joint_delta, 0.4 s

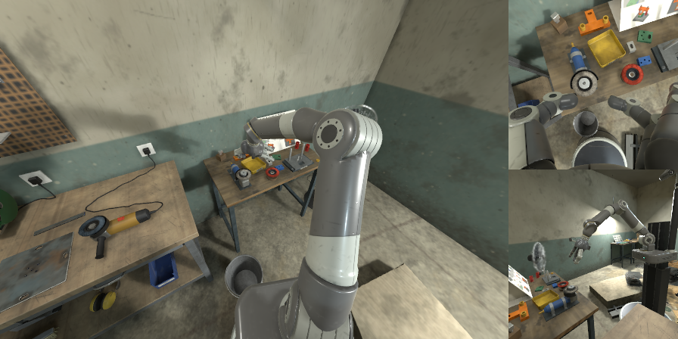R joints 26 35 43 94 -54 40 118, 767 57 287, 50 4 -87, -2 -100 -5, 47, tips 0 -37 158, 30 125 157, 0 34 160, -30 125 157. Torso joints 820. Base. Head -8 43. Camera 22 144 875, 73 -11 -68, -15 -99 0

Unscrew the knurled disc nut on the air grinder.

R438555479445460484510501t500500500i500500499m500501500r500500499 B500500500 E501500
